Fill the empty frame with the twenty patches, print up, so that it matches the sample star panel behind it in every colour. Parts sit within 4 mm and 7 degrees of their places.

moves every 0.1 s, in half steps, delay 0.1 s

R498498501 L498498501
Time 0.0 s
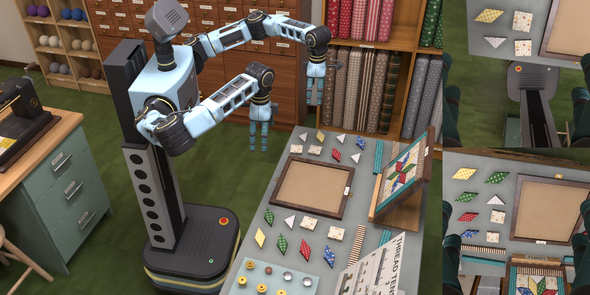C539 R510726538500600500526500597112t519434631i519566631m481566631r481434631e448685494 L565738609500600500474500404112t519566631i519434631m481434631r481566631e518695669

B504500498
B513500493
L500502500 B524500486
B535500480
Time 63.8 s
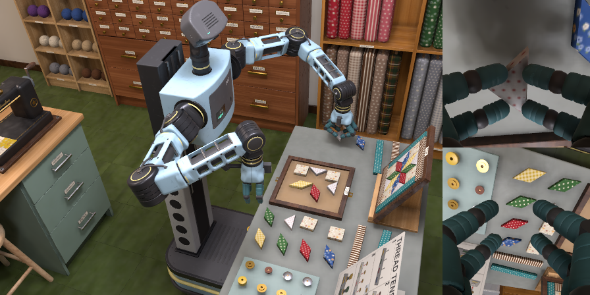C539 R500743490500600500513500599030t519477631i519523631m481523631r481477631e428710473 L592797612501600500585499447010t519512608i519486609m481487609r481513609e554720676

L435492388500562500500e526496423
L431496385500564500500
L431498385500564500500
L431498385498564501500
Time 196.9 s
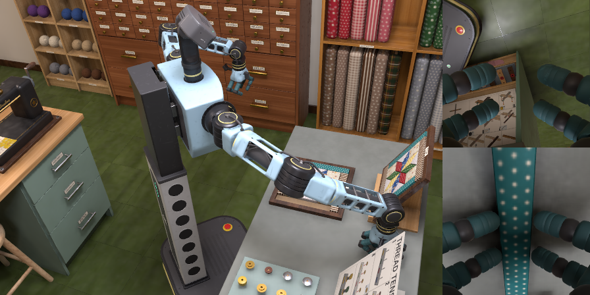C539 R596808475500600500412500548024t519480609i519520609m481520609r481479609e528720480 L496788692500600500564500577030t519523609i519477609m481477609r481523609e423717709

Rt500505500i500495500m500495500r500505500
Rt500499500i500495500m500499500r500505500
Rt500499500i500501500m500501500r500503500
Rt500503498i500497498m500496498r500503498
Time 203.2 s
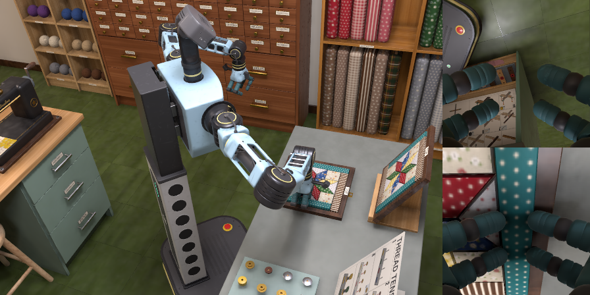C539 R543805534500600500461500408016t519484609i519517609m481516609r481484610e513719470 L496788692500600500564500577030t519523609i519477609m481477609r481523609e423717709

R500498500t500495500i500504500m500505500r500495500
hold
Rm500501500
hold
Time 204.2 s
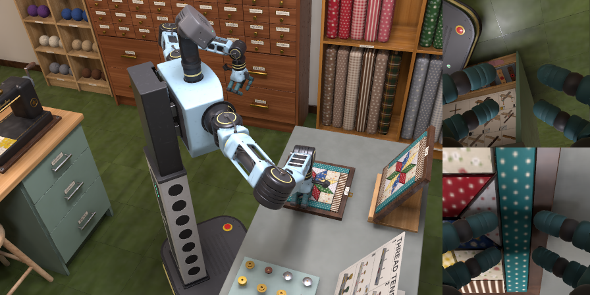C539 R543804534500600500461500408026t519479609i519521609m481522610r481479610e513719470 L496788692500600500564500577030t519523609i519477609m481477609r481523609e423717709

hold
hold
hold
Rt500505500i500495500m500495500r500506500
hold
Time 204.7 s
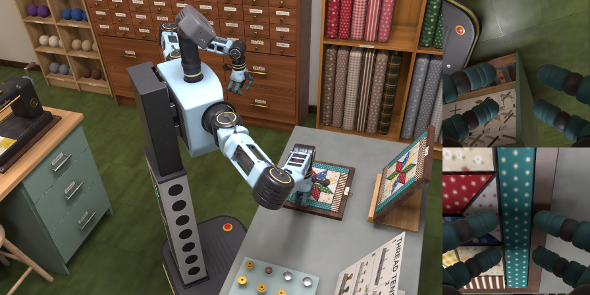C539 R543803534500600500461500408026t519479609i519521609m481522610r481479610e512719470 L496788692500600500564500577030t519523609i519477609m481477609r481523609e423717709

Rt500505500i500495500m500495500
Rt500505500i500495500m500495500r500506500
Rt500505500i500495500m500495500
Rt500502499i500497498m500497498r500503498
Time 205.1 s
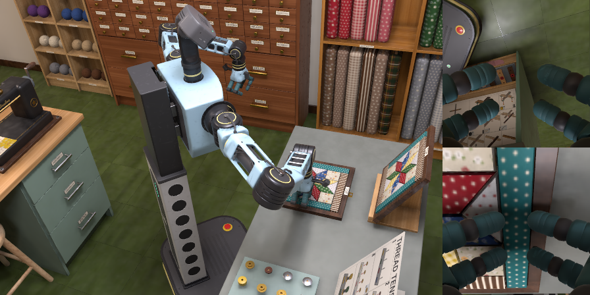C539 R543803534500600500461500408015t519484609i519516609m481517609r481485610e512719470 L496788692500600500564500577030t519523609i519477609m481477609r481523609e423717709

Rt500502500i500498500m500497500r500502500
Ri500499500m500498500r500501500
hold
R500504500
R498508500
R498510500
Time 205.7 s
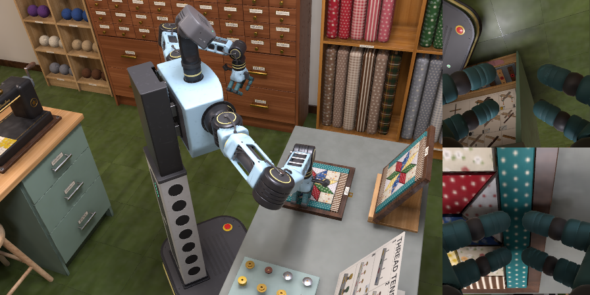C539 R543803534500600500461500408008t519488609i519512609m481512609r481488609e512719470 L496788692500600500564500577030t519523609i519477609m481477609r481523609e423717709

R498510500
R498510500
R498510500
hold
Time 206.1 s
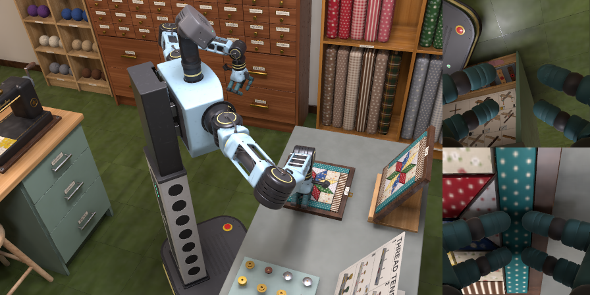C539 R543805534500600500461500408008t519488609i519512609m481512609r481488609e513719471 L496788692500600500564500577030t519523609i519477609m481477609r481523609e423717709

hold
R499504498
Rr500499500
hold
Rt500499500
R499500498
R499492498t500499501m500501501r500499501
R498484500i500500501
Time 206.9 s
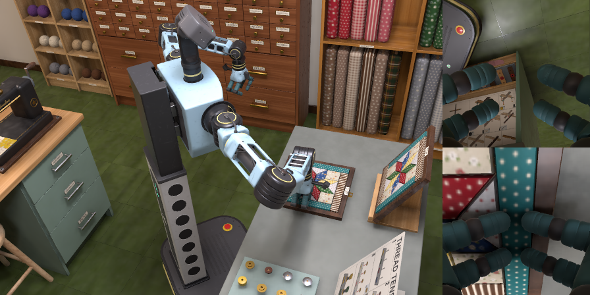C539 R543805534500600500461500408008t519488609i519512609m481511609r481488609e513719471 L496788692500600500564500577030t519523609i519477609m481477609r481523609e423717709

R498476500
R498478500
hold
Rr500501500
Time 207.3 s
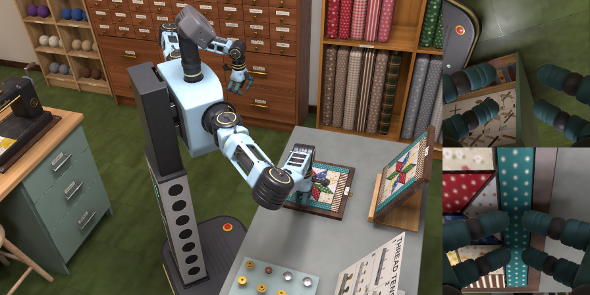C539 R543802534500600500461500408008t519487610i519512609m481512609r481487609e512719470 L496788692500600500564500577030t519523609i519477609m481477609r481523609e423717709

hold
hold
R500480500500502500500t500489500i500512500m500512500r500488500
R500460500500510500500t500488500i500513500r500487500
R503430497500536500500m500511500
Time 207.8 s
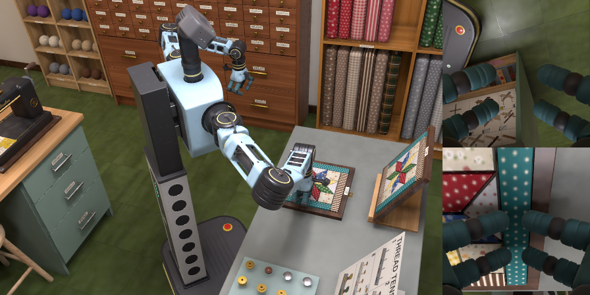C539 R543801534500600500461500408011t519486610i519513610m481514610r481487609e511719470 L496788692500600500564500577030t519523609i519477609m481477609r481523609e423717709

R508412494500564500500
R510400492500586500500
R512398493500598500500
R512398493500602502500
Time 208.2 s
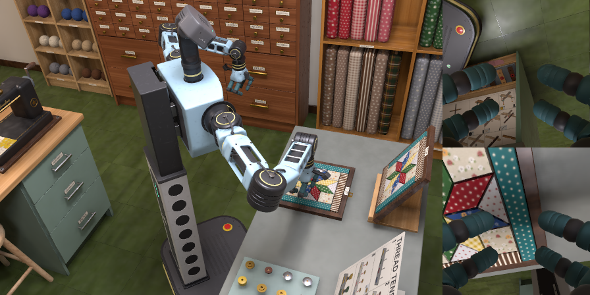C539 R545788533501600500436501423033t519475610i519525610m481524610r481476609e507718468 L496788692500600500564500577030t519523609i519477609m481477609r481523609e423717709

R513398491500604502500e498500501
R513398491500604502500e504502501
R513400491500604502500
R513402491500602502500
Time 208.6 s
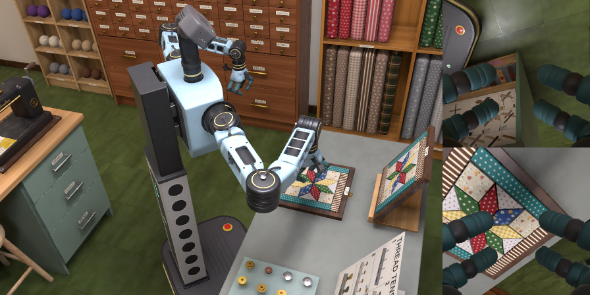C539 R547771532500600500404501472033t519475610i519525610m481525610r481475609e505718467 L496788692500600500564500577030t519523609i519477609m481477609r481523609e423717709

R512406493500596502500
R508422494500580502500
R505442495498560500500
R503466497498536500500
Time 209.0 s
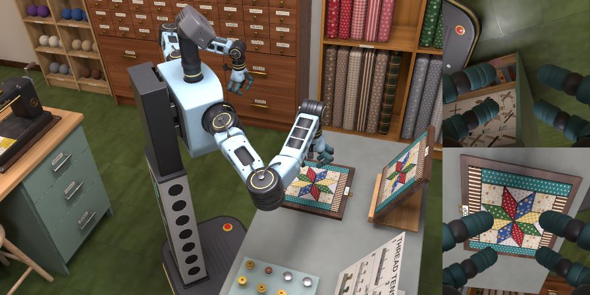C539 R549755530500600500404500527033t519475610i519525610m481525610r481475609e507717468 L496788692500600500564500577030t519523609i519477609m481477609r481523609e423717709

hold
hold
hold
hold
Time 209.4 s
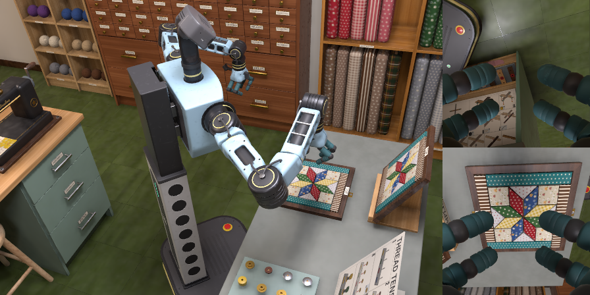C539 R550751530500600500409501541033t519475610i519525610m481525610r481475609e509716468 L496788692500600500564500577030t519523609i519477609m481477609r481523609e423717709

Rt500498502i500501502m500502502r500498502
Rt500490512i500510512m500510512r500490512
Rt500476519i500525520m500526520r500474520
Rt500468519i500535519m500535519r500465519
Rt500469511i500531512m500531512r500469512
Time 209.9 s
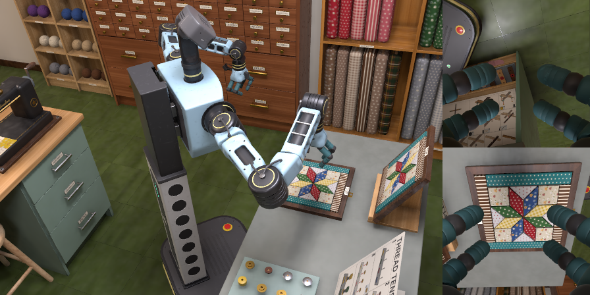C539 R550751530500600500409500541063t519460625i519539624m481539624r481461624e509716468 L496788692500600500564500577030t519523609i519477609m481477609r481523609e423717709

Rt500481503i500518504m500518504r500482504
Ri500510500m500510500r500490500
Rr500496500
Rt500499500
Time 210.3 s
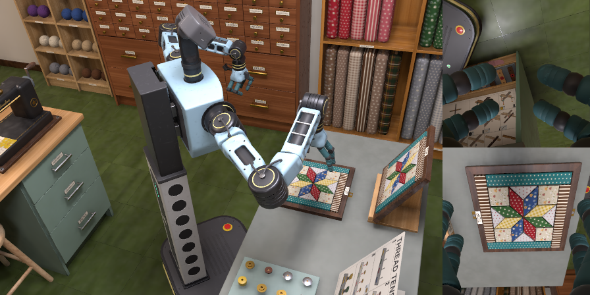C539 R550751530500600500409500541112t519435631i519564631m481564631r481436631e509716468 L496788692500600500564500577030t519523609i519477609m481477609r481523609e423717709

hold
hold
hold
hold
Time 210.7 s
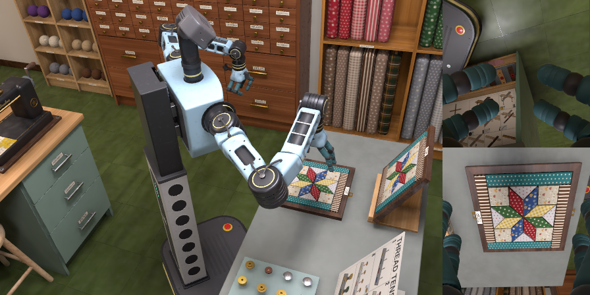C539 R550751530500600500409500541112t519434631i519566631m481566631r481434631e509716468 L496788692500600500564500577030t519523609i519477609m481477609r481523609e423717709

hold
hold
hold
hold
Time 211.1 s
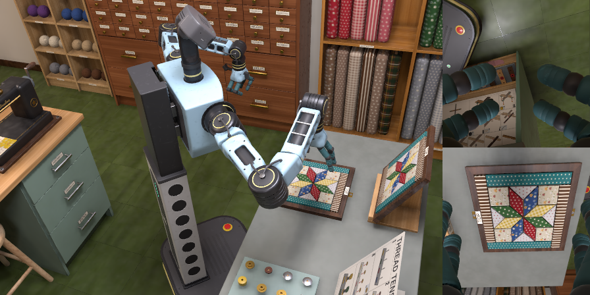C539 R550751530500600500409500541112t519434631i519566631m481566631r481434631e509716468 L496788692500600500564500577030t519523609i519477609m481477609r481523609e423717709

done
